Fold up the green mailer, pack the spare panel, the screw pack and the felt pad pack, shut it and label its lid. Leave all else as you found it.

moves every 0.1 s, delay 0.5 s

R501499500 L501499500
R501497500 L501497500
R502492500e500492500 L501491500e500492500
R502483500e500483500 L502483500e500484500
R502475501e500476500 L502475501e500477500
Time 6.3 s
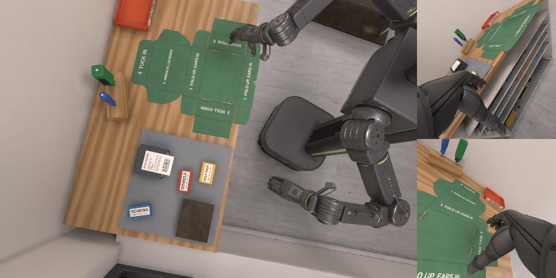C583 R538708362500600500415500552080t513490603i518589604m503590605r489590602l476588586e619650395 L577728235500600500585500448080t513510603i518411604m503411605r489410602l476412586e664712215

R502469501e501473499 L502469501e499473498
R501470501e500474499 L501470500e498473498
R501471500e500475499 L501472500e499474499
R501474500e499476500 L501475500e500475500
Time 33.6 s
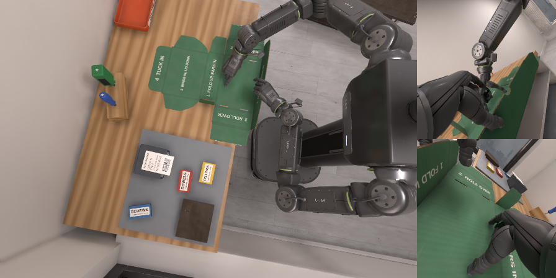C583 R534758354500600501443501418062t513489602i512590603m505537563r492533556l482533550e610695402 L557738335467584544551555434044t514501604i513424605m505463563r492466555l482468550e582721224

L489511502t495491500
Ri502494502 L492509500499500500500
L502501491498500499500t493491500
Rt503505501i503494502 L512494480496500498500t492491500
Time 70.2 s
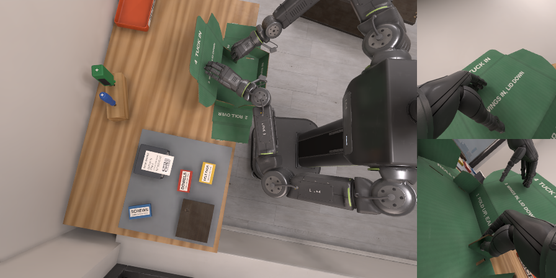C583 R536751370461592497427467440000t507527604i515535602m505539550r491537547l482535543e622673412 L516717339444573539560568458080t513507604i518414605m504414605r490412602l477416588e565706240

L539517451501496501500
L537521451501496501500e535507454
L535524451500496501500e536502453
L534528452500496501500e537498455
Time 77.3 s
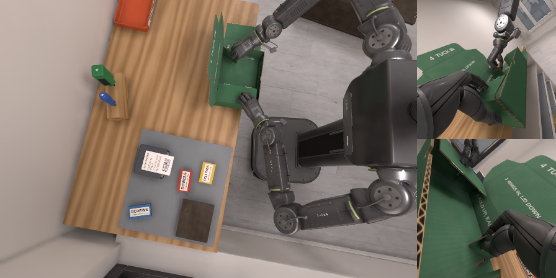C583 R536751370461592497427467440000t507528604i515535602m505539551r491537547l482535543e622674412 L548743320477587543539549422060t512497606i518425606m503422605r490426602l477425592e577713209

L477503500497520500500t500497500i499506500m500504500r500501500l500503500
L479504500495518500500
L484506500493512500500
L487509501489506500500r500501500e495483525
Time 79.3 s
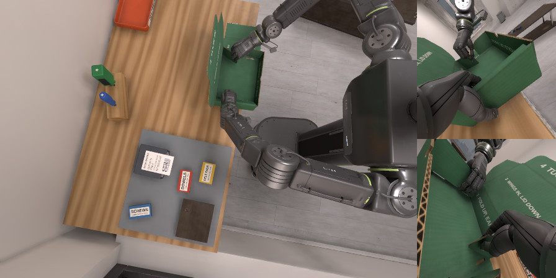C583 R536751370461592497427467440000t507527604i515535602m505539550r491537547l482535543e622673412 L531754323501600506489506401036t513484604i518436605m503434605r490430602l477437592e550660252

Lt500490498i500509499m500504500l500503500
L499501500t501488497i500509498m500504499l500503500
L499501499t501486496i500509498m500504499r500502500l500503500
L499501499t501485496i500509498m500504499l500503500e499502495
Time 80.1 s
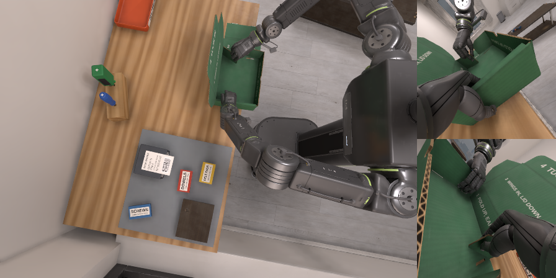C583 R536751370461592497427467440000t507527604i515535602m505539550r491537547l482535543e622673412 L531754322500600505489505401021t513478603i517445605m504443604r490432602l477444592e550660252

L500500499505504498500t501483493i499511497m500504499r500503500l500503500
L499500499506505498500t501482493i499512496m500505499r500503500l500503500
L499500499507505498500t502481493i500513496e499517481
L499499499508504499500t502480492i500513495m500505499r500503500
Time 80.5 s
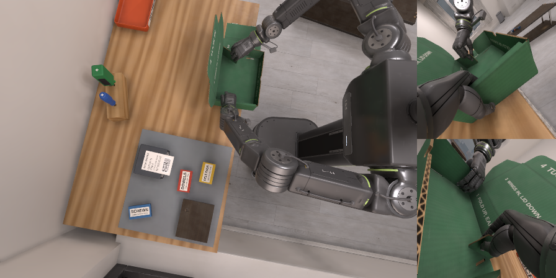C583 R536751370461592497427467440000t507527604i515535602m505539550r491537547l482535543e622673412 L531754321500600505488505401012t513473603i518449604m504447604r490434602l477447592e550660250

L499499499509504498500t502479490i499513495m500505498r500503499l501502500
L499499500509504498500t502478490i499514494r500503499
L499499499508504498500t502477489i499515494m500505498r500503500e502519484
L499499499507504498500t502476488i500516493m501505498l500502499
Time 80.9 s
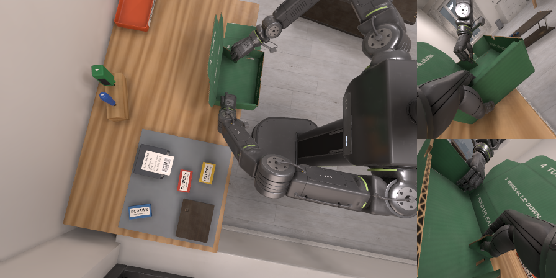C583 R536751370461592497427467440000t507527604i515535602m505539550r491537547l482535543e622673412 L531754320502599511482512402007t513470602i517451605m503450604r490438602l477450592e549664246

L499500498505503498500t502474487r500502500
Lt502473486i498516493m501505498r500503499
Lt502472485i496516493r500503499
Lt502471484i497517492
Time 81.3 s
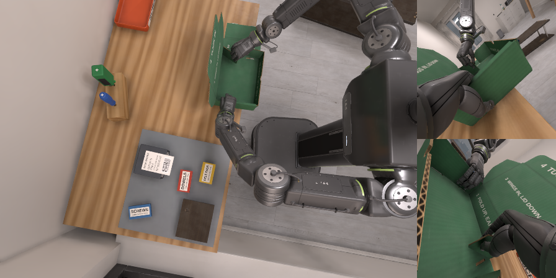C583 R536751370461592497427467440000t507527604i515535602m505539550r491537547l482535543e622673412 L531754320505598520478521405004t513469603i517452605m503452604r490441601l477451592e549670240

Lt503470484i501518491m500506497r500502500
L498499499503500500500
Lt504469483i502520491r500502500
Lt504468481r500502500
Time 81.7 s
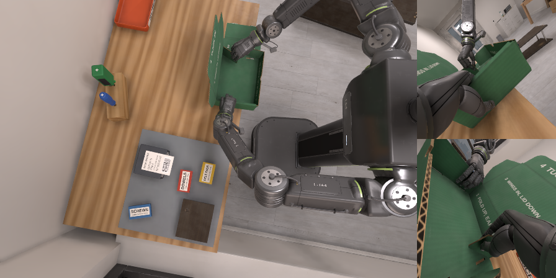C583 R536751371461592497427467440000t507527604i516534602m505539550r491537547l482535543e622673413 L531754320507597525475525407004t513469603i517453605m504453604r490444601l477453591e550674238

R499510494t505522492i503485490m500500501 Lt502472485i499517492m500505497
R499506495t499500500i500499500 Lt501477489i500515493m500504498
R499501497t500499500i500501500 Lt501480491i500513494m500503498
R499496498t501499500i500502500 Lt500482493i500512495m500502499l500500501
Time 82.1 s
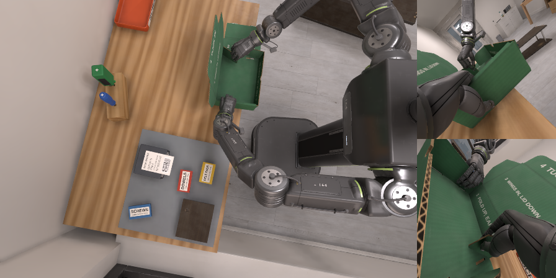C583 R536751371461592497427467440000t507527604i516534602m505539550r491537547l482535543e622673413 L531754320507597524475525407003t513469603i518453605m504453604r490447601l477453591e550674238

R496492499499498498500t501499499i500502499e503505499 Lt499483493i499511496
R494488500500494498500t501499499i499507501r500500501e508512498 Lt499484494i500510496
R494486503502490498500t504498500i498514501m500499504r500500503l500499503e508515497 Lt499485494i500509496m500501499l501501500
R494485507502488498500t506499500i498514502m500498508r500498505e505514497 Lt499486495r499499501l501502499
R494486512501486499500t505501501i498510502m500498509r500499503l501498504 L502500499i499509497
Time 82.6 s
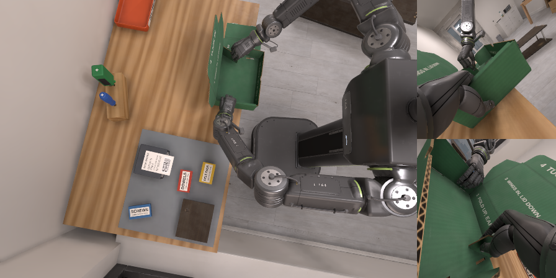C583 R536751371462592496427467440000t506525604i515536603m505539551r491537547l482535543e622673413 L531754320507597524475525407004t513470603i518453605m504453604r490448601l477453591e550674238

R495488516500485500500i499506501m500500504r501497504l500499503 Lt499487495i499509497
R496489516500484500500i499503501m500500502l500500501 Lr500501500l499500500
R496490514500484500500m500500502r500499503l500500501
R497489511500485500500t501502500l501499502
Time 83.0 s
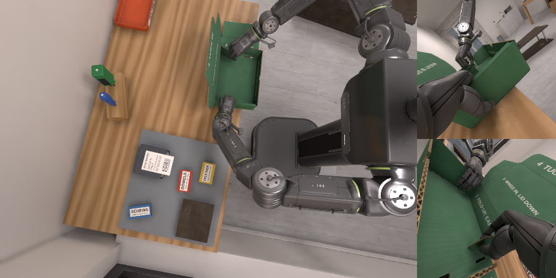C583 R534748372465594494430470436004t507523604i515541603m505538552r491537548l482535544e624675412 L530754320507596526475527407005t513470603i518452605m504453604r490448601l477453592e549674236

R498485508500487500500t501503500l501499502
R499473504500489501500m500500501r500500501
R499469501500491500500t500501500
R500477500500494500500 Lt498488495r500501500l501501500
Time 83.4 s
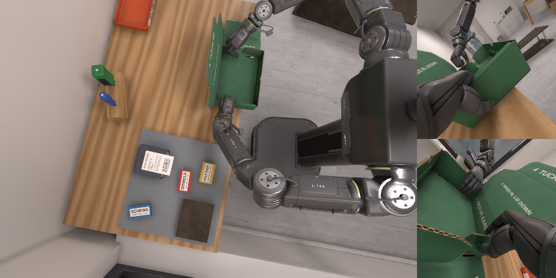C583 R532744377468594489442471424008t512523605i513552605m505537559r492534553l482533548e625679411 L530754320507596526475527407005t513470603i518452605m504452604r489447602l477453592e550675236

hold
hold
R501499499
hold
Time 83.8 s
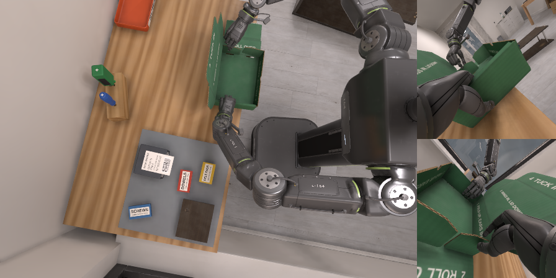C583 R531738380470594483456471415006t513526605i513552605m505536562r491534555l482533550e622680411 L530754320507596526475527407005t513470603i518452605m504452604r489448602l476453592e550675236

hold
hold
L502499498
R502499499 L504499498
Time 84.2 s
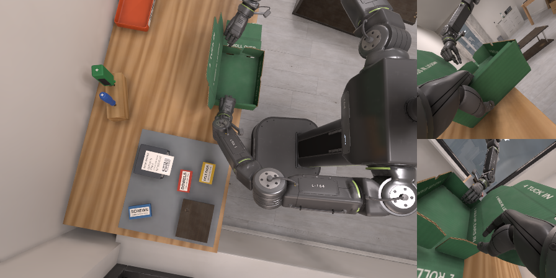C583 R531732380471594482461471413006t513526605i513552605m505536562r492534555l482533550e622679411 L530754320507596526475527407005t513470603i518452605m504452604r490449602l477453592e550675236

hold
L503499498
hold
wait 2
R509497482502496500500t500505500i501495500 L497499501497500501500e501499505
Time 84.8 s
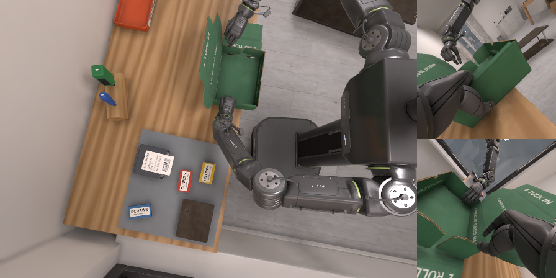C583 R531732380471594481461471413006t513526605i513552605m505536562r492534555l482533550e622679411 L531754320507596526475527407005t513470603i518452605m504452604r490449602l477453592e550674236

R517494465503491500500 L494499502493499502500e500496511
R523492453504488500500t500505500i501494500 L492499503490499503500e500493516
R525492451504488500500t500505500i500494500 L491499503490499503500e500493519
R524493450504488499500t500505500i500495500 L491499503490500503500t499488496i500510496m500503499r500501500e501493520
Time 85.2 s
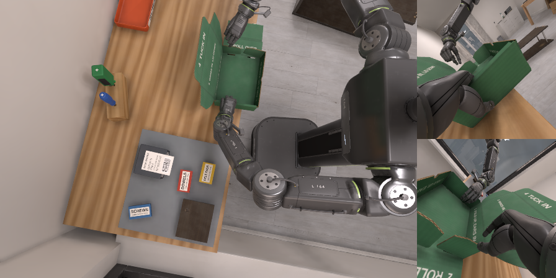C583 R531732380471594482461471413006t513526605i513552605m505536562r492534555l482533550e622678411 L531754320507596526475527407005t513470603i518452605m504452604r490449602l477453592e549674235

R521493449504489499500t500505500i501495499 L492499503490499503500e501493520
R515495448503491499500t500503499i501495499 L495500502493499502500e501496516
R508497446501493498500t501509496i502489496m500500499r500500499l500500499
R502498446500496497500t500505498i501493498m500500497r500500497l500500498 L500499499499500501500
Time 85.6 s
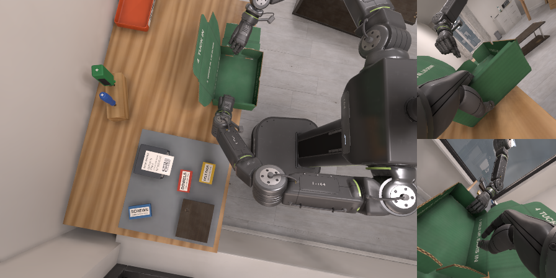C583 R536730369473595482470474408000t513531605i514547606m505536562r492534555l482533550e623676412 L529754320505598518475518405005t513470603i518452605m504452604r490449602l477453592e549673238

R498499445500497497500 Lt499486495i498508497r500501500
R497499445500498497500m500500497l500501498
R497501446499498497500r500501498
R498510454i501496498m500500498l500501499 L501500499
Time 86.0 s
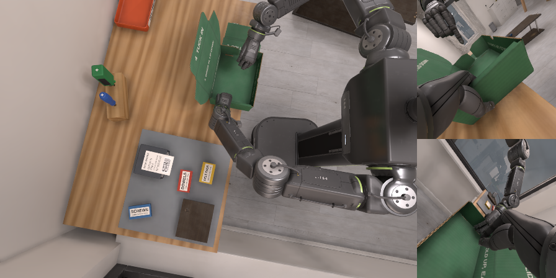C583 R543729351476596484481479404000t513534605i514544606m505536562r492534555l482533550e622676412 L526754321502600507475508403005t513471603i519453605m504453603r490450602l477453592e550670245

R498519463499499498500
R499517477 Lt500486495i500510496r500501500
R500509489500500500500
Rt500504498i500496499
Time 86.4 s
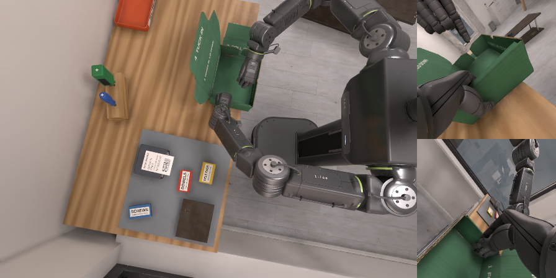C583 R543729334480597483484480403000t512533605i514542605m505536559r492533553l482533548e613686407 L526754321502600507475507403005t512470603i518453605m504453604r490451602l477453592e550669245

hold
Li499509497r500501500
R501500499
R501504499500501500500
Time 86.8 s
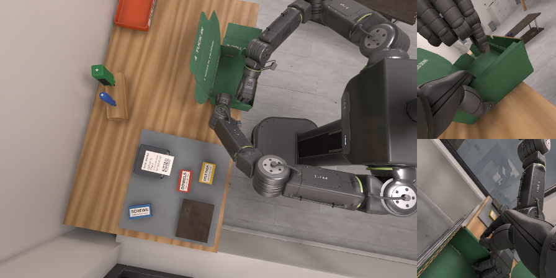C583 R542734320483597482484479403000t512534604i515543605m505536557r492534551l482534547e606695400 L526754321502600507475507403005t512470603i518453605m504453604r490452602l477453592e550669245

R501508499500503500500
R501510499 L501502499
R501511499 L501504499
R501511499 L501506499e502511499
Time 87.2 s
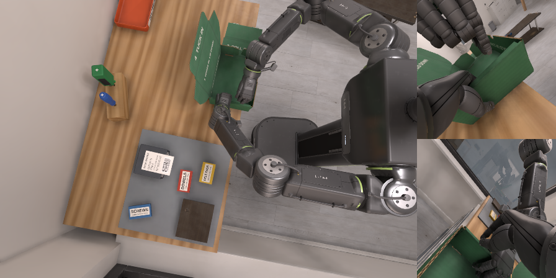C583 R542734319483597482484479403000t512534604i514543605m505536557r492534551l482534547e606696400 L526754321502600507475507403005t512470603i518453605m504453604r490452602l477453592e550669245

R500510499 L501507499e502513499
R500510499t501504499 L501507499
R500510500i501497499 Lt501487496r500501500
R500510500
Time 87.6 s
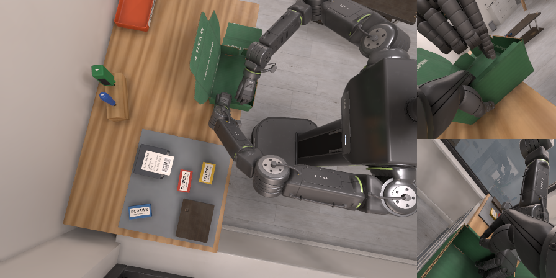C583 R542737319482597482482479404000t512534604i514543605m505536557r492534551l482534547e606696399 L526754321502600507475507403005t512471604i518454605m504453604r490453602l477453592e550670245

hold
Rt500504498 Lt503486495
Ri501498499
Lt502489497i500508497l499500500
